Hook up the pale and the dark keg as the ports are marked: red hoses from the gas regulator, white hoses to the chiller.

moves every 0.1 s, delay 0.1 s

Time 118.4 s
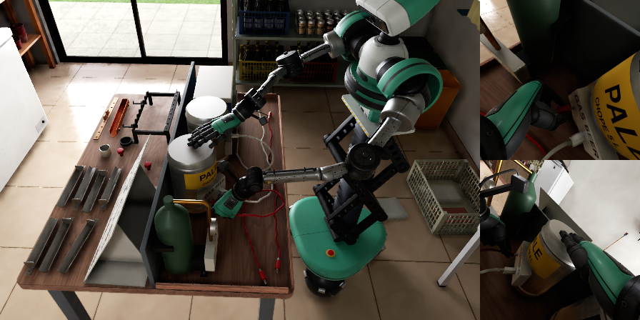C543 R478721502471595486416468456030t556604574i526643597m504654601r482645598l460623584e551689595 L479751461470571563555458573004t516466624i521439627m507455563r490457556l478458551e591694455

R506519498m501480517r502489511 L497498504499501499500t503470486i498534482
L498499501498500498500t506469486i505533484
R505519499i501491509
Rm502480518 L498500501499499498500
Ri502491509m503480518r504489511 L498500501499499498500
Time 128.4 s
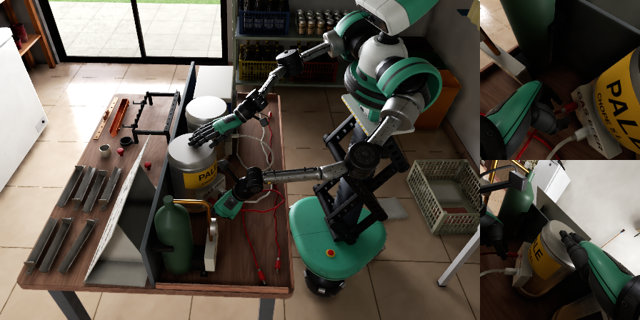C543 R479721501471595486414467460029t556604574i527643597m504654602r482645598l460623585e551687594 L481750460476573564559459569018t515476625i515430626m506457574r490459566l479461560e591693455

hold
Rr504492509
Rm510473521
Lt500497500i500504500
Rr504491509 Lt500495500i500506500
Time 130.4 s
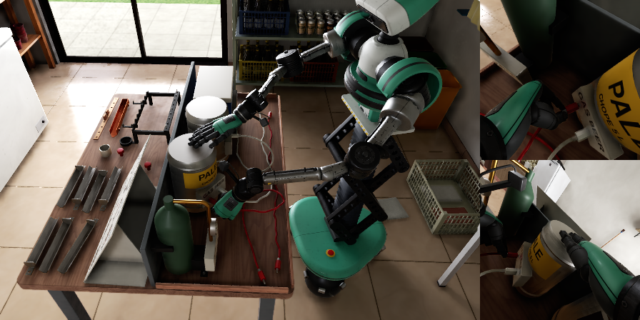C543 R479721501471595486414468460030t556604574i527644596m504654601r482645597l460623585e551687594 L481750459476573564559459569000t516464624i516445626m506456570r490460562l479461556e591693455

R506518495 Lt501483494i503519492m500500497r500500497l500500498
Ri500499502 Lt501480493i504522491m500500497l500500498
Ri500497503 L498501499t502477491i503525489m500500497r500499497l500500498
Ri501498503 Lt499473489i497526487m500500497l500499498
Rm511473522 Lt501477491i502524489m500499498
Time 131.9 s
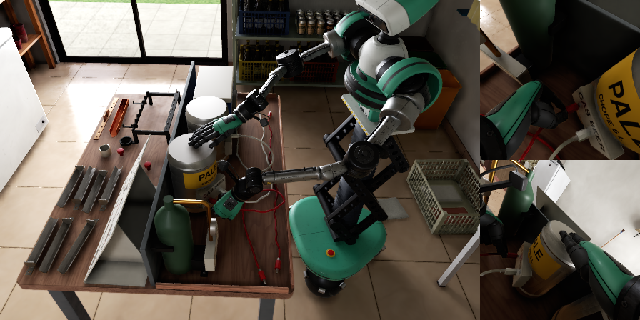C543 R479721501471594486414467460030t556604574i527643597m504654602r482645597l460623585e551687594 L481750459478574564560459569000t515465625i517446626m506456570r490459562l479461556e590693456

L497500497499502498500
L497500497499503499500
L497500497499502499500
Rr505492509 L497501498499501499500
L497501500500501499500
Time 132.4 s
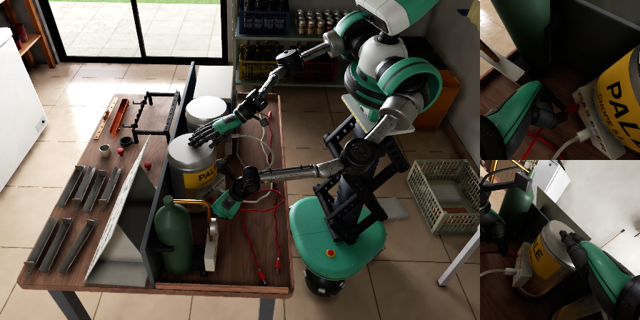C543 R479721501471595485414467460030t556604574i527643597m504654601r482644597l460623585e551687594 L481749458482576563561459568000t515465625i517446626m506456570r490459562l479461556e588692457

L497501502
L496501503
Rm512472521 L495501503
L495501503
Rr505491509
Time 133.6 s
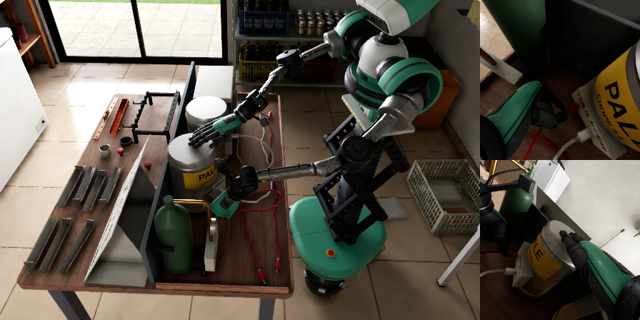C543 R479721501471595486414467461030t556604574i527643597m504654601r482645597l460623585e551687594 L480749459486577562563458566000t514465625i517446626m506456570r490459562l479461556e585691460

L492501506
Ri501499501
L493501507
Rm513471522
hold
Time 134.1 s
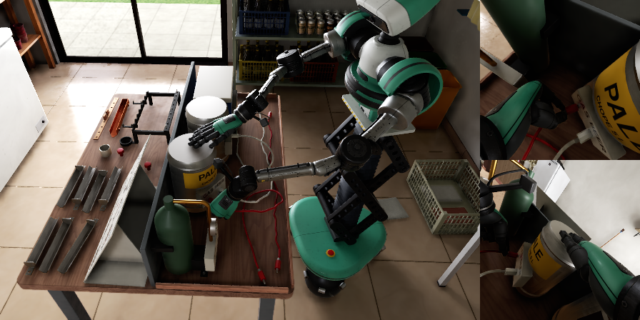C543 R479721501471595486414468461030t556604574i527644597m504654601r482645597l460623585e551687594 L480749458485577562562458566000t514465625i517446626m506456570r490459562l479461556e585690460

Ri500498502
L494501508501499501500
L495501509501498500500
L495500509
hold
L494501508501500501500e499498500
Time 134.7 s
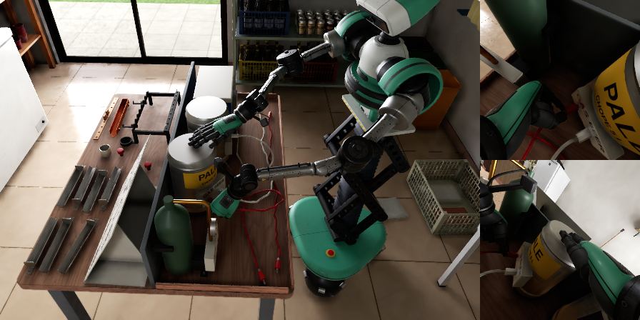C543 R479721501471595486414468461030t556604574i527643597m504654601r482645597l460623585e551687594 L480749459484577562560458568000t514464625i517446626m506456570r490459562l479461556e586691459

L494502509e499498500
L493502509
L493503508
L492502507
Rm513470522 L492501507
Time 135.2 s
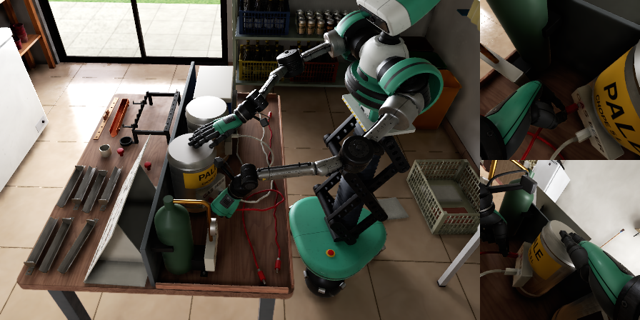C543 R479721501471595486414468461030t556604574i527643597m504654601r482645597l460623585e551687594 L480749459484577561560459568000t514465625i517446626m506456570r490459562l479461556e586690459

L492499508
hold
L493501508
hold
hold
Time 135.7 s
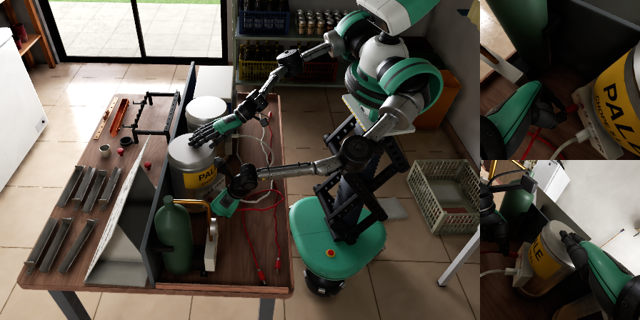C543 R479721501471595486414468461030t556604574i527643597m504654602r482645597l460623585e551687594 L480749459484577561560458568000t513465625i517446626m506456570r490459562l479461556e586690459

L494503508502501502500
Rr504491508 L494503508503501503500
L493502508503501503500
L493501508
Rr505490509 L493502509
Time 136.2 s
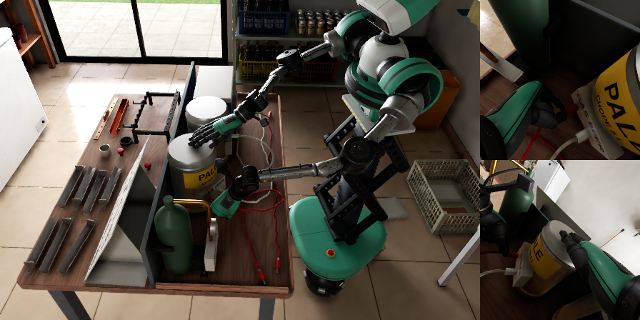C543 R479721501471595486414468461030t556604574i527643597m504654601r482645597l460623585e551687594 L480749459482576563561459568000t514465625i517446626m506456570r490459562l479461556e587691458

Rr505492509
L493503509
L493503509
Rr505491509 L492502508
hold
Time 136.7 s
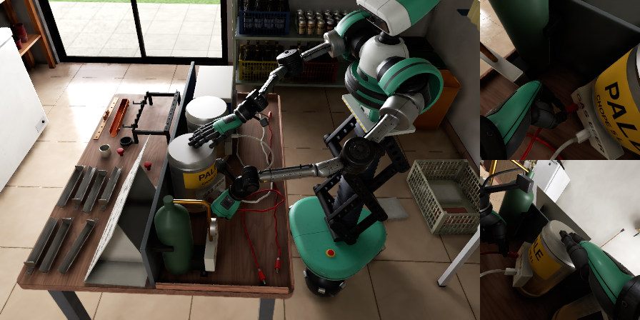C543 R479721501471595486414468461030t556604574i527643597m504654601r482645597l460623585e551687594 L480749459482576563561459567000t514465625i517446626m506456570r490459562l479461556e587691458

L494500507
hold
L495501507
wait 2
R504517498 L497502503
R503515501 L499502500
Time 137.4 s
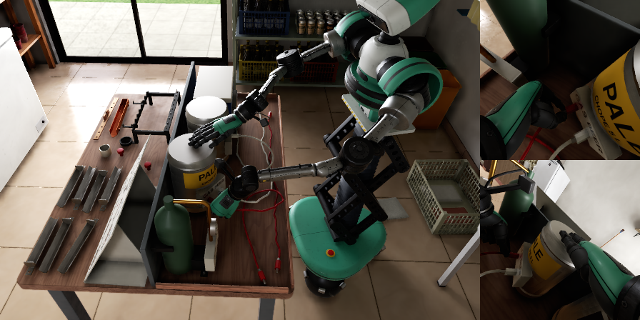C543 R479721501471595486414467461029t556604574i527643597m504654602r482645598l460623585e551687594 L479749460482576563561459567000t514464625i517446626m506456570r490459562l479461556e587691459

R502513503i500498502 L500502498
R502512504r503492508 L501502496501501500500
hold
R503514501m509472520 Lr500500501
Rr499494506 Lt500489497
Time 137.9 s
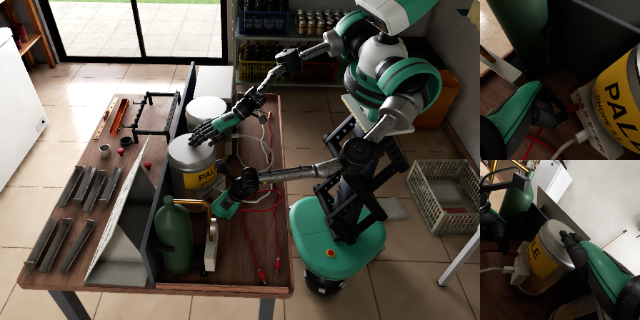C543 R478720503472595486414469458028t556604574i528642598m509652603r487643599l460623585e551687596 L480749459482575564562458566000t515464625i518446626m506456570r490459562l479461556e587691458

Ri499500501m508473520 Lm500500499r500500499
Rm507473520r498495505
Ri499500500
Ri499500500m506474519r497495505 Lt500490497i500510497
Ri499498502r496496505 Lt500497498i500502499m500500502r500500502l500500501
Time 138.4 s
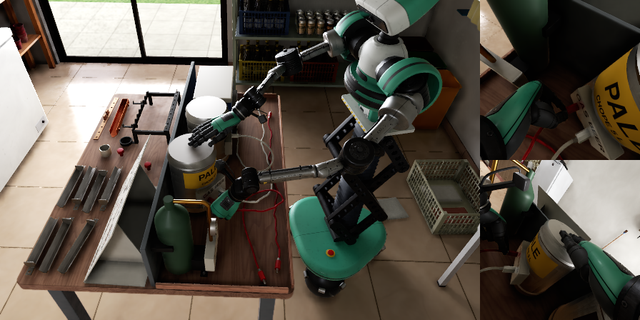C543 R478720503473595486415469458029t556604574i527643598m509652603r487643599l460623585e551686596 L480749459482575564562458566000t516464625i518446626m506456569r490459561l479461556e587691458

Ri499500499m505474519r496496504 Lt500508499i498489500m500501504r500501503l500500502
Rm505475519r495496504 Lt499513499i498484500m500500505r500502503l500501502
Rm504475519r494495504 Lt500514499i498481499r500501503l500500502
Rm504475519r494496504 Lt500509500i499488498l500500502
Ri501500500m503475519 Lt500503500i500495499
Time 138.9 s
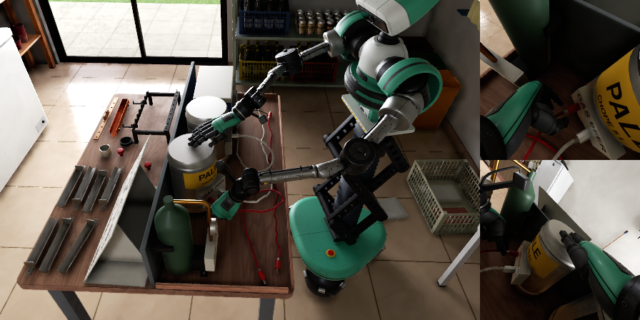C543 R479720502473595486415470457029t556604574i526643597m507653603r484644599l460623585e551686596 L480750458482575564562458566018t515477624i515430626m506456574r490460565l479461558e587691458

Rm504476519r495496504
R503512501r495496504 Li500501500
R503506501m504476520r496496503
R502497501r496497503 L500499498
R502483501 L502493496
R503470502m504478517r500501500 L506486495
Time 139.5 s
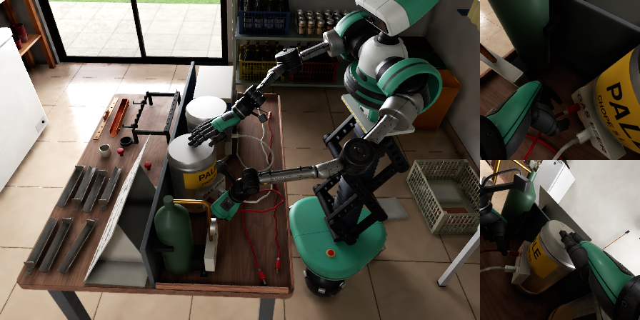C543 R479719502475596487414472457028t556604574i527643597m506650606r480642600l460623585e550685596 L480750458482575564562458566021t515478624i515429625m506456574r490460566l478461560e588691458

R504460505m502486510r503503497 L514480502500502501500
R504458514499501497500m499503498r504503497e492482512 L522480514500504502500
R505470531496503497500m496518486 L529487531500507503500
R506484547493505496500m495520483 L531494545501508504500
R506495557492507495500m496516485 L531497552501509504500e529501484
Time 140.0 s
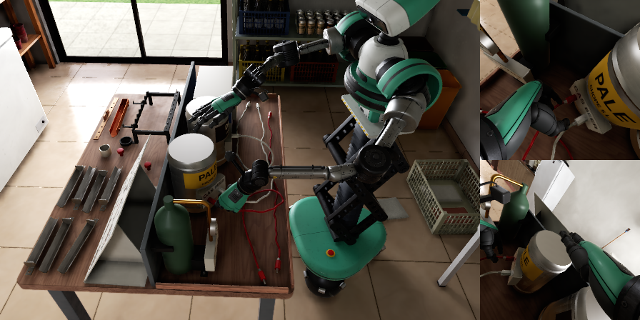C543 R481702508479597486413475459021t556604574i527643597m508637617r482644598l460623585e547679602 L488741462483575564567460563021t515478624i515429625m506456574r490460566l478461560e598691448

R506499559492507495500 L529498553501510504500e523499488
R507501558492507495500 L528500552501510504500
R508501556492506495500 L527501552502510504500
R509501556492506496500e516509554 L525501553502510505500
R508501557492507496500e520506554 L523501553501510505500
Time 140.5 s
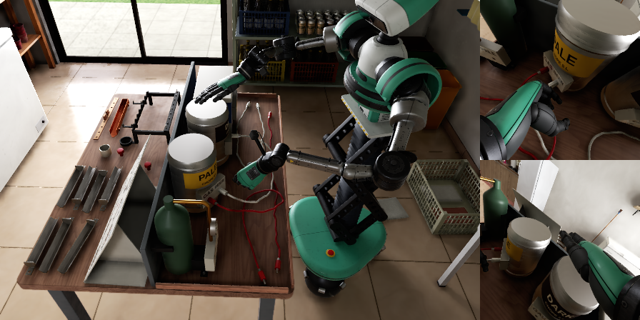C543 R486700537483595474407476473029t555604574i527643597m504653602r482644598l460623585e551687630 L503740489488573567579466551021t515478624i515429625m506456574r490460566l479461560e610691442

R508501557491507495500e524504552 L521502554501510505500
R507501555491506495500e527501549 L520502555501509504500
R507501550493506496500 L519503555501509504500
R506501541494505497500 L518504554501510505500
R504501529496503497500 L517504554501510505500
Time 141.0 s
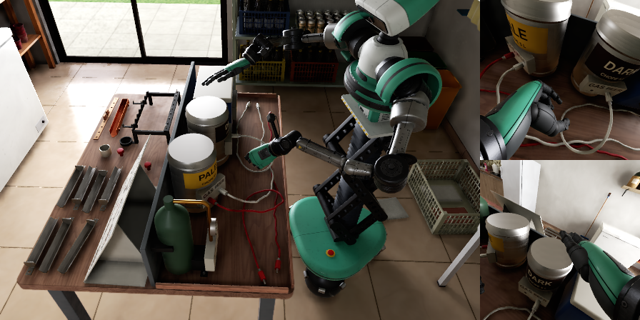C543 R491700564485591462403479488029t556604574i527643597m504653602r482644598l460623585e564688656 L515741517494571570589472537021t515478624i515429625m506456574r490460566l478461560e610696444

R502501519498502498500 L517504554501510505500e489515514
R501500508499501499500 L517504554500509505500e488515516
R500501502 L517504554500509505500
L518503554501509505500
L517504554501510505500
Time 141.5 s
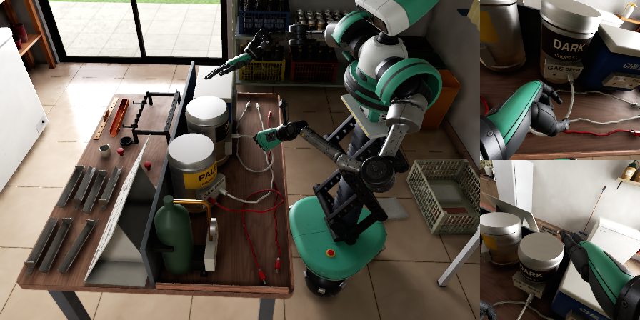C543 R492700573485590458402481492029t556604574i527643597m504653602r482644598l460623585e570687663 L525744546500571571596480520021t515478624i515429625m506456574r490460566l479461560e605705452

L515504555501510505500
L514506555500510505500e484517530
L512507555500509505500e484515532
L509508555501509505500e484514535
L506509556501509505500e484512538
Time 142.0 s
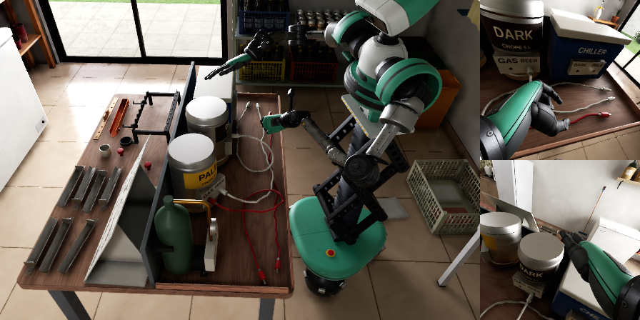C543 R492701573486590458402481492029t556604574i527643597m504653602r482644598l460623585e569687663 L533747575506570571599489502021t515478624i515429625m506456574r490460566l479461560e598714467

L504511556500510505500
L502511556500510505500
L500514552500509505500
L499521541501506504500
L498526528500504503500e497503527
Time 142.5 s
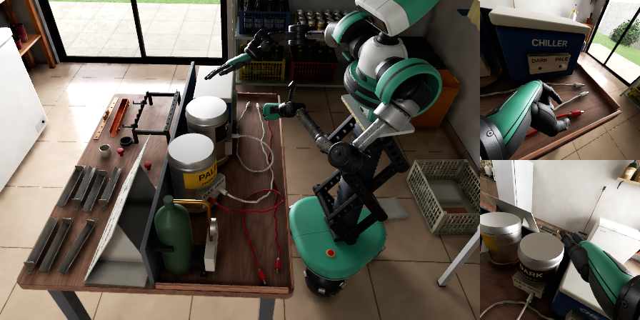C543 R492700573486590458402481492029t556604574i527643597m504653602r482644598l460623585e569687663 L536753604513571570599497485021t515478624i515429625m506456574r490460566l479461560e591719489

L499524513e499502515
L499516503e501502506
L500510499501500500500e503503502
hold
hold
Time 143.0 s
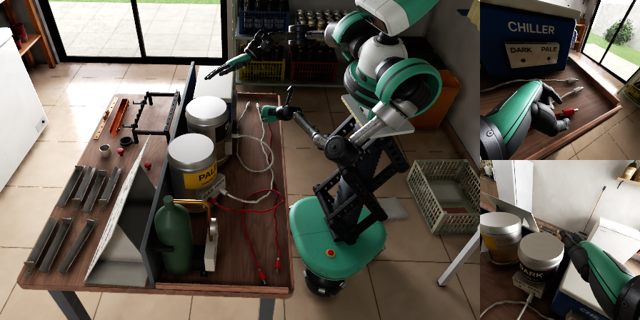C543 R492701573486590458402481492029t556604574i527643597m504653602r482644598l460623585e569687663 L536763611514571570598500481021t515478624i515429625m506456574r490460566l479461560e590720497

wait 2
L500500500
R501499500
R502498500 L501499502
R502498500 L501498502
hold
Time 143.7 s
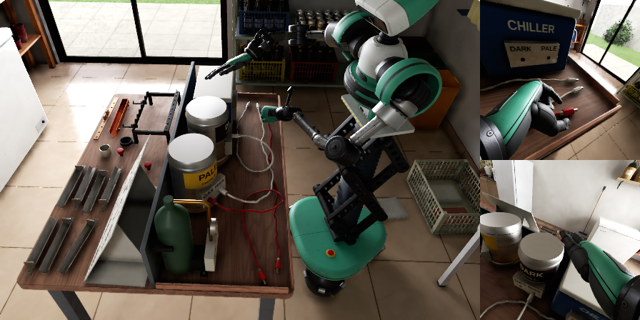C543 R493700573486590458402481492029t556604574i527643597m504653602r482644598l460623585e570687663 L536763612514570570598500481021t515478624i515429625m506456574r490460566l479461560e591720497

hold
hold
L500503504t500496500i500504500
L499506508499500500500
L500510511
L500512511t500497500i500503500
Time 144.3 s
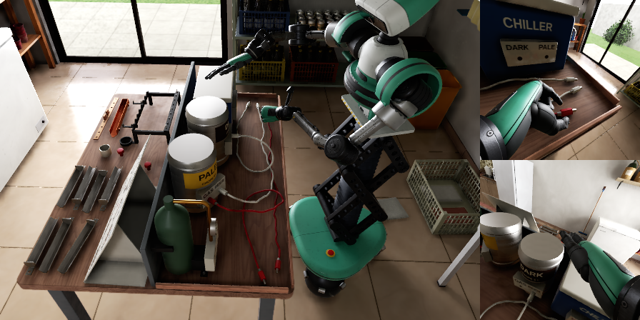C543 R493700573486590458402481492029t556604574i527643597m504653602r482644598l460623585e570687663 L536765614514571569598500481016t515475624i515432625m506456574r490460566l479461560e591721499

L501512508t501489497i501511497m500500498r500499498l500500498
L501509504t500499500i500501500m500501500r500500501l501500500
L501505502t501492498i501508498m500500499r500500499l500500499
Lt500494499i500505499m500500497r500500497l501500497
L500500500t500496499i500504499m500500497r500500497l501500497
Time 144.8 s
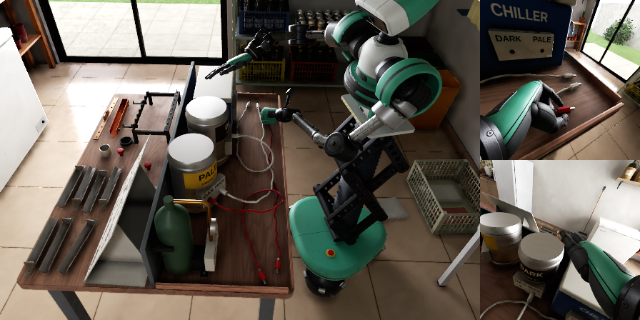C543 R493700573486590458402481492029t556604574i527643597m504653602r482644598l460623585e570687663 L536770617514571569598500480006t516468623i516438624m506456573r490460565l479461559e592722504

Lt500499500i500501500m500500497r500500497
Li500502500m500500497r500500497l500499498
L500501500t500491498i501509498m500500497
L500502500t502483494i503517494m500500497l500499498
Lt502480493i503519493m500500497r500499498l500499498
Lt502477491i504521491m500500497r500499498
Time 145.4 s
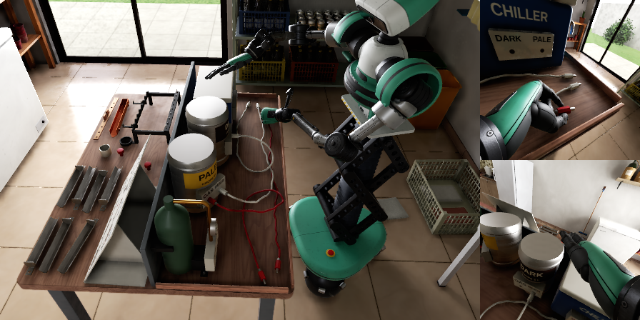C543 R493700573486590458402481492029t556604574i527643597m504653602r482644598l460623585e570687663 L536770617514571569598500481004t516467623i516440624m506456567r491460560l479460554e592722504

L500501500t502474490i504524489m500500497r499499498l500499498
Lt503471487i504527486r499499498
Lt503470487i502528486m500499498l500499498
L500501500t504469486i505529486r500499498
L500497499r500499499
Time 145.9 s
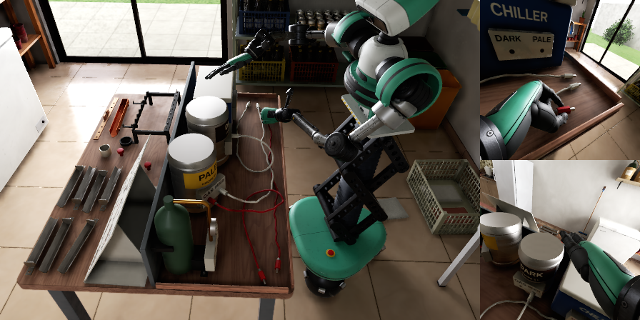C543 R493700573486590458402481492029t556604574i527643597m504653602r482644598l460623585e570687663 L536770617514571569598500481004t515467623i517440624m507456564r490458557l478458552e592722504

L500492499
L500485500
L500482501
L501483500
L501487500
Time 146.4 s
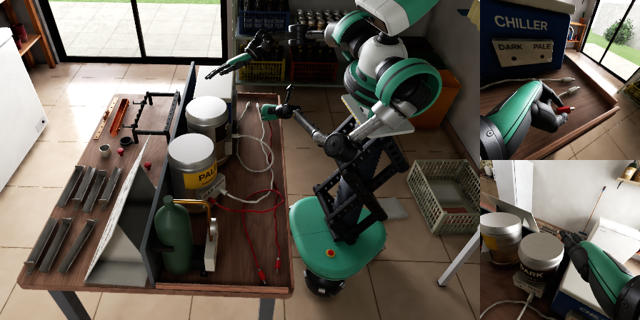C543 R493700573486590458402481492029t556604574i527643597m504653602r482644598l460623585e570687663 L536764617514571569598500481004t515466623i516440624m507455563r490458556l478458551e591721503

L500493500
hold
hold
hold
R500501500501498501500 L500493498500498500500t503473488i505526488r500499499e498499497
R499502499503496502500 L499484495501496500500t503475490i505524490
